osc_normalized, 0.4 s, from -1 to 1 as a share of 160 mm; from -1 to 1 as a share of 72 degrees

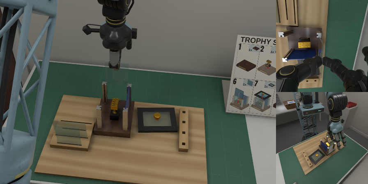R 760 10 239, 11 3 -99, 98 17 11, 0, tips 0 -11 175, 30 97 176, 0 8 177, -30 94 177. Camera -83 -277 963, 70 17 -70, 27 -96 3

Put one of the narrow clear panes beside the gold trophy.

[-0.005, 0.001, -0.035, 0.000, 0.000, 0.000, 1.00, 0.000, 0.000, 0.000, 0.000, 0.000, 0.000, 0.000, 0.000, 0.000, 0.000, 0.000, 0.000]
